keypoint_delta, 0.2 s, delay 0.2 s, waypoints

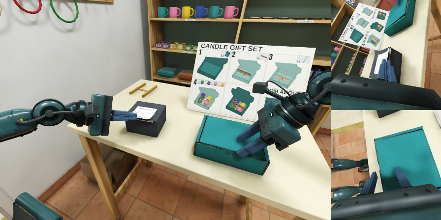R 206 295 296, -48 86 18, 38 2 93, 50. L -104 276 400, 81 37 45, -14 87 -48, 0. Base. Head 25 32. Camera 370, 0 53 85, 100 0 0

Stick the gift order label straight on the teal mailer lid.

R500495501498500494502500502 L500460510500500500500500500 B500500500
